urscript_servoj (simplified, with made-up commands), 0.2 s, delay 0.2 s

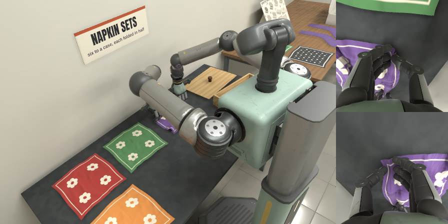R joints 103 7 -127 66 -62 26 -30, 641 -93 19, 0 0 -100, -100 -3 0, 11, tips 0 -20 146, 23 10 147, 0 10 147, -23 9 147. L joints 104 9 -126 69 -62 25 -19, 632 96 18, -1 -1 -100, 99 16 -1, 0, tips 0 7 143, 23 -9 147, 0 -11 147, -23 -9 146. Torso joints 651. Base. Camera -283 644 934, 63 -44 -64, -63 -77 -9
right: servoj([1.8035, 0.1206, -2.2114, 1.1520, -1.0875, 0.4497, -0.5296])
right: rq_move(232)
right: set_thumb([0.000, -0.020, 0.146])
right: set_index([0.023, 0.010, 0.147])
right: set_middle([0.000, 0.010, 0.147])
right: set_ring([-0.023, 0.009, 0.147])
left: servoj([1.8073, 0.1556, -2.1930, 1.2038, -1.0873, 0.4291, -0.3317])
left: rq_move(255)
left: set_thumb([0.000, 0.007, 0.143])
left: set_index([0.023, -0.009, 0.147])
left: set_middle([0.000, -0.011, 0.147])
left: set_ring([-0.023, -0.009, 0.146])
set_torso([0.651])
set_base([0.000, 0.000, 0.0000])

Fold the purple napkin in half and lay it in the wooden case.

right: servoj([1.8012, 0.1187, -2.2131, 1.1482, -1.0889, 0.4543, -0.5317])
right: rq_move(255)
right: set_thumb([0.000, -0.004, 0.142])
right: set_index([0.023, 0.009, 0.146])
right: set_middle([0.000, 0.009, 0.147])
left: servoj([1.8059, 0.1558, -2.1931, 1.2043, -1.0857, 0.4282, -0.3321])
left: set_thumb([0.000, 0.005, 0.142])
left: set_index([0.023, -0.010, 0.147])
left: set_middle([0.000, -0.009, 0.146])
left: set_ring([-0.023, -0.010, 0.146])
set_base([0.000, 0.000, 0.0001])
